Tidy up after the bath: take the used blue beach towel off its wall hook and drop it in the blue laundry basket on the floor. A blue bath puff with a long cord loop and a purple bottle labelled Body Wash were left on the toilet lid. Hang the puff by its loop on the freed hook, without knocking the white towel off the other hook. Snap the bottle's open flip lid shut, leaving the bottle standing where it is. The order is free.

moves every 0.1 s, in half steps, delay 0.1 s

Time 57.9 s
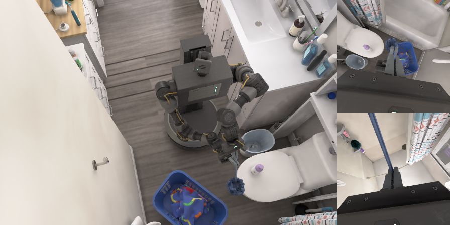C568 R583879324533436431590500543003e513956398 L579871332523585452410500457003e602810413

R503454503e502456500 L498454500e500458500
R502444502e503452497 L498444500e497452503
R500448502e503452497 L496448501e498454502
R500452502e502454498 L496450501e500456500
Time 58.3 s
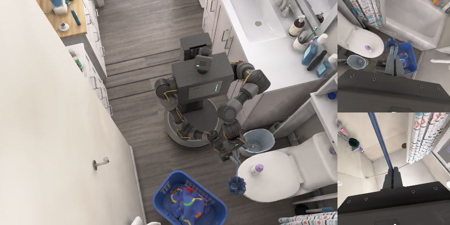C568 R583868324533435431590500543003e514945398 L579860332523585452410500457003e601799414

R502458502e500456500 L498456498e502458498
R502458502e502456500 L498456498e502456500
R502458502e500456500 L498456500e500456500
R502458502e500456500 L498458500e502456500
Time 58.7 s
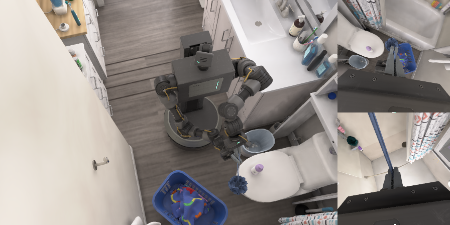C568 R583860324533436431590500543003e514939398 L579852332523585452410500457003e601793414

R502458502e500456500 L498456500e502456500
R502458502e500456502 L498456500e502458498
R502456502e500456500 L498456498e502458498
R500456502e500456500 L496454499e500456500
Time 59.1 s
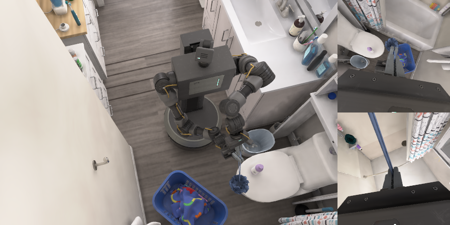C568 R583851324533435431590500543003e514930398 L579843332523585452410500457003e602784414

R500458502e500456500 L496456501e500456500
R500456502e500456500 L496454501e500456500
R502458502e500456500 L498456500e502458500
R502458502e502458500 L498458498e502458500
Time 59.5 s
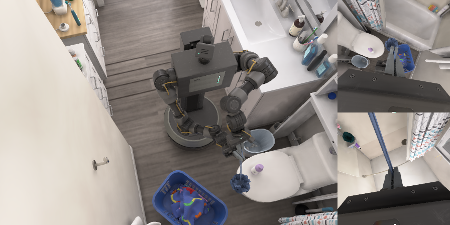C568 R583842324533435431590500543003e513921398 L579834332523585452410500457003e601775414

R502464502e500458502 L498464498e503460497
R502474502e497464505 L498472500e505464495
R502486502e497478505 L498486500e505478495
Re498492502
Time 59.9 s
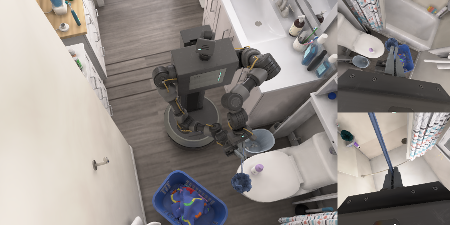C568 R583835324533435431590500543003e513912398 L579828332523585452410500457003e602767413

L498500498
hold
hold
hold
E499496
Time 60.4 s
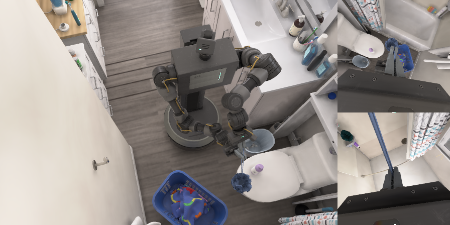C568 R583835324533435431590500543003e513911399 L579828332523585452410500457003e602766413

E493476
E484445
E476415
E472400
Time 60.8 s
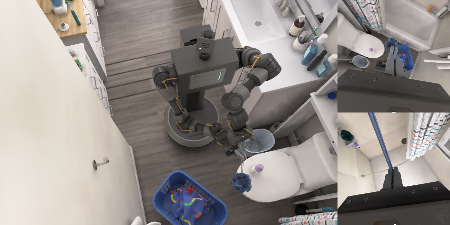C568 R583835324533435431590500543003e513911398 L579828332523585452410500457003e602766413

E473405
E481431
hold
hold
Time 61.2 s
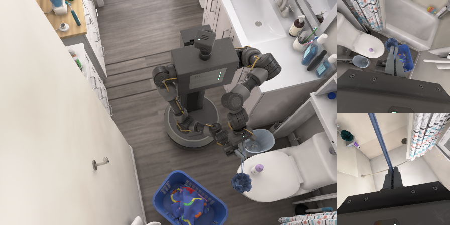C568 R583835324533435431590500543003e513911398 L579828332523585452410500457003e602766413

hold
hold
hold
hold
L496498501500500500517
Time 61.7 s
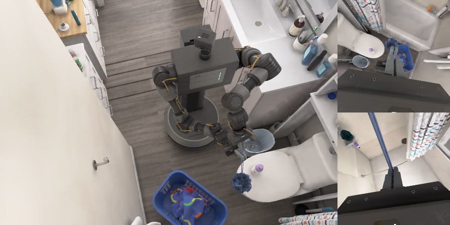C568 R583835324533435431590500543003e513911398 L579828332523585452410500457003e602766413

hold
hold
L500500500
L502500499501500502540
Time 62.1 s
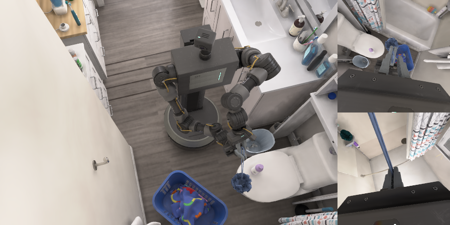C568 R584835324533435431590500543003e513911399 L579827332523585452410500457020e602766413

L498492505501500502540
L492476514500500500540
L487454522497504499540
L483438528494508500540
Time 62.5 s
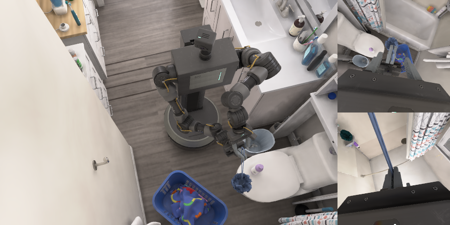C568 R584835324533435431590500543003e513911399 L578825333523585452410500457060e602765414

R486492501501500497500 L483434524488514502540
R464484497502498493500 L487438510480520504530
R436474490501494487500 L489444500476526505500
R411462485499492481500 L488444496474528504500
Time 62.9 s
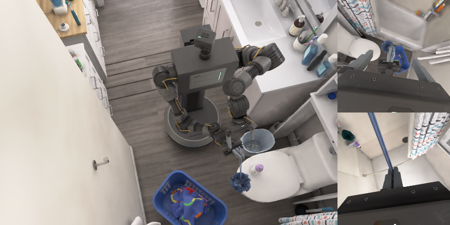C568 R579833324531435431590497544003e512912398 L575812337515579441405494468110e605759422

R390454483499492477500 L486444497474528504500
R384452483499492475500e445504474 L485442499474528504500
R387452484499492475500 L486442501474530506500
R388452483499492475500 L486442501474530506500
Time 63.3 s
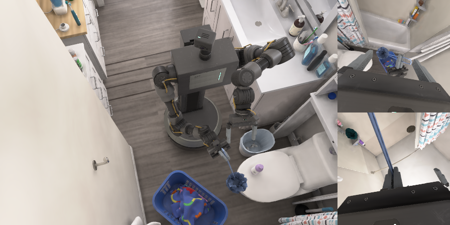C568 R557825321525430433585483550003e502914395 L572800336500568426401488489110e617756428

R390452483499492477500 L487442501474530504500e555500526
R388454483499492477500 L485442499474528504500e552502525
R387452486499490477500 L484442502474528504500e555508519
R387450486501490474500 L484440502472530506500e557514514
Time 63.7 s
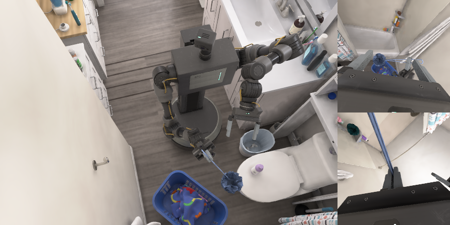C568 R534815317517427434578469555003e491913390 L569788336481553417402484512110e628756433

R392446486501492474500 L486442503474530506500e557518510
R396444487499492475500 L488442502474528506500
R396440491499492475500 L487442505474530504500
R396438493501492474500 L484442504474530504500
